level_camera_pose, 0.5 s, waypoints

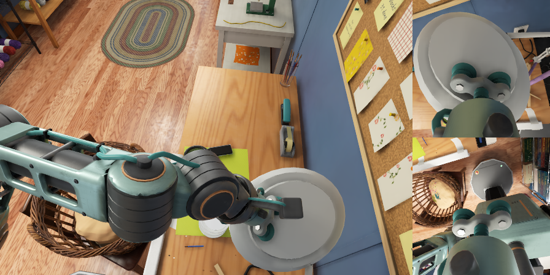R -290 387 -81, 0 100 0, -14 0 -99, 40. L 124 446 135, 63 77 1, -44 38 -81, 40. Camera 1030, 2 83 56, 100 -2 0
R427597230500600500486500401040 L531612284563577501456538419040

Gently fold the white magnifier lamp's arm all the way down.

L532627293567575504461539417040
